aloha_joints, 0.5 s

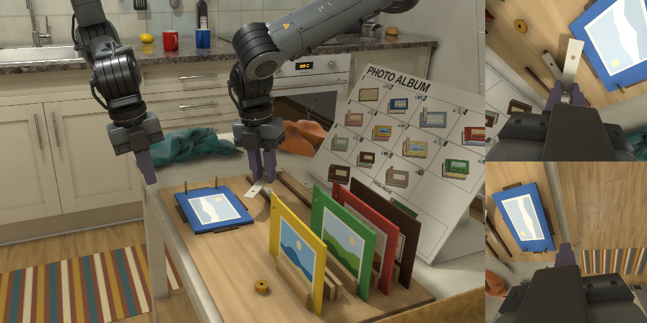R joints -15 -6 -23 105 11 -93 -9, 307 -39 907, -6 20 -98, 33 -92 -21, 0. L joints 54 37 -103 108 -74 -41 134, 272 196 890, -1 15 -99, -47 -87 -13, 21. Torso joints 612. Base. Camera 1111 114 1283, -92 4 -40, 4 100 1
[0.934, 0.641, -1.802, 1.890, -1.286, -0.713, 2.346, 0.22, -0.264, -0.105, -0.405, 1.837, 0.192, -1.622, -0.161, 0.00, 0.612, 0.000, 0.000, 0.000]

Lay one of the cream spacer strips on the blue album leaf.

[0.928, 0.503, -1.845, 1.924, -1.244, -0.744, 1.987, 0.00, -0.264, -0.106, -0.405, 1.838, 0.192, -1.623, -0.161, 0.00, 0.612, 0.000, 0.000, 0.000]
